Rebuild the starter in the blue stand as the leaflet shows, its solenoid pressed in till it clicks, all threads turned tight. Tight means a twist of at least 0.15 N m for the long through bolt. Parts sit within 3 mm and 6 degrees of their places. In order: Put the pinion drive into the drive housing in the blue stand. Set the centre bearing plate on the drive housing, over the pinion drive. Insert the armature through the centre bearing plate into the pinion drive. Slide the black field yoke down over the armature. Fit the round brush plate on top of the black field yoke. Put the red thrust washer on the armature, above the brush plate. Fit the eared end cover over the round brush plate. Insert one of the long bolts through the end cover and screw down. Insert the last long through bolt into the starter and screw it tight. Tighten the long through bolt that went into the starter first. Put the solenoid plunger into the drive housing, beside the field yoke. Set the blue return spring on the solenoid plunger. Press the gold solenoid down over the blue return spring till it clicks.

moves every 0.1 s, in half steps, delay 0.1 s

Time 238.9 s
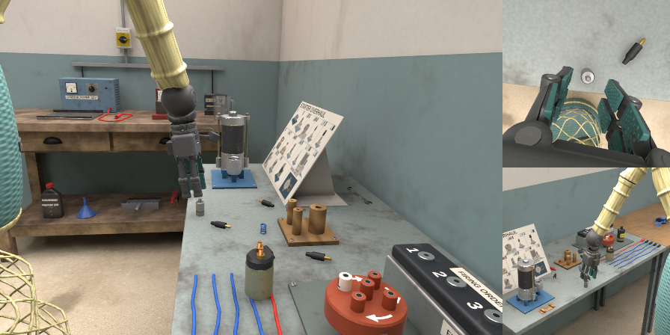C516 R464575465513599499498499400048e423412416

hold
hold
R498518500
R498534500
R498540501
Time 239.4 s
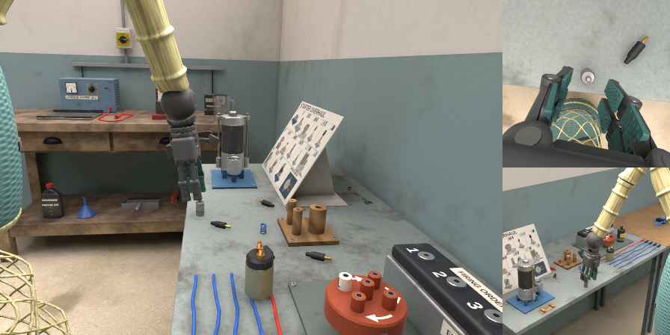C516 R463578465513599499497499400048e423413419

R500536500
R498528500
R498518500
R500508500e504504509
Re502502499
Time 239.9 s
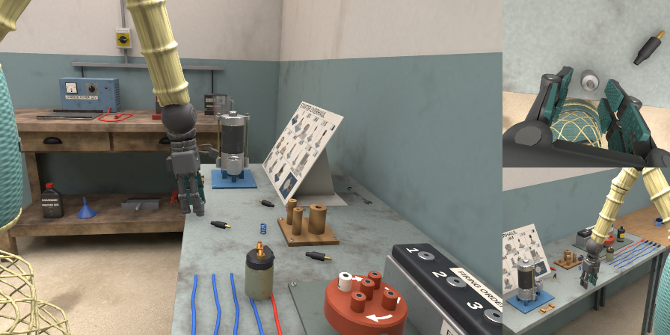C516 R463586465513599499497499400048e426416430

hold
R500500500500500500460
R500500502500500500460
R498500501500500500460
R498498500500500500473
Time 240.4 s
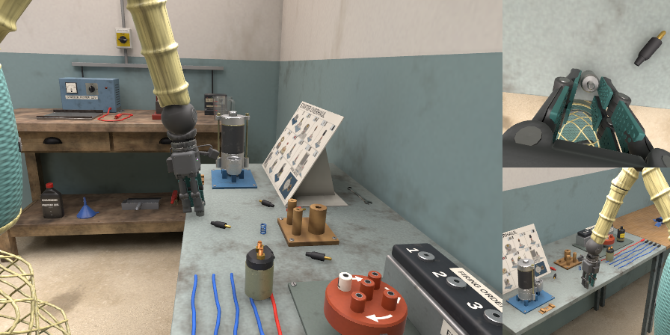C516 R463586465513599499497499400022e427417430

hold
R500500500
hold
hold
R500474502
R501446502e483476436
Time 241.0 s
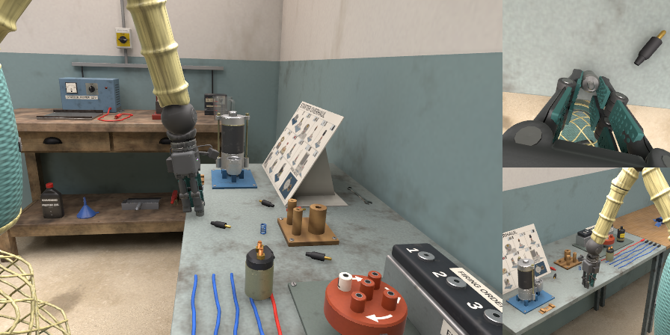C516 R463586465513599499497499400022e426417430

R503422511e478472414
R507418520e477476418
R510432527500496500500e485486438
R511454530500488500500e498498458
R515466537500470500500e517510459
